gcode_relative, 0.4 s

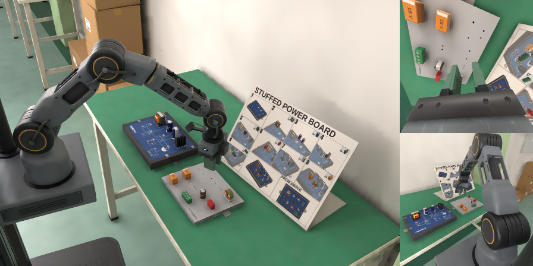R 553 -167 895, 1 1 -100, 81 59 1, 26. Base. Camera 132 -1048 1703, 32 75 -58, 92 -38 1

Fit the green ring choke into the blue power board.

G91 G1 X14.1 Y-76.4 Z-18.3 A0.2 B-0.3 C-22.4 S26.0
